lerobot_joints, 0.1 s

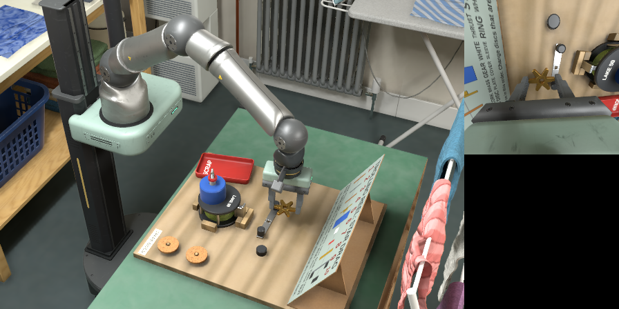R joints 21 48 0 67 0 66 -120, 646 -227 86, -1 0 -100, -99 -16 1, 54. Torso joints 527. Camera 992 -1269 1190, -32 69 -65, 91 42 -1
{"j1.pos": 20.8, "j2.pos": 47.7, "j3.pos": 0.4, "j4.pos": 67.0, "j5.pos": -0.2, "j6.pos": 65.8, "j7.pos": -119.8, "grip.pos": 49, "t1.pos": 527.4}

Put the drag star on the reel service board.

{"j1.pos": 19.4, "j2.pos": 52.4, "j3.pos": -0.4, "j4.pos": 62.3, "j5.pos": 0.6, "j6.pos": 65.1, "j7.pos": -114.3, "grip.pos": 40, "t1.pos": 527.5}
